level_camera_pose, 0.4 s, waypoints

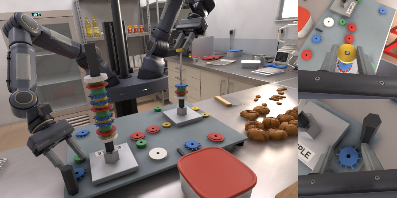R -243 332 407, 62 71 -35, -49 0 -87, 50. L 118 76 719, -53 71 -48, -67 0 74, 32. Base. Camera 1213, -3 36 93, 100 8 0
R439583352562571465451500413050 L530519430447571452433500574032 B500500500

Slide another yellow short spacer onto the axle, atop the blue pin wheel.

R439586352 L529529430447571452433500574024
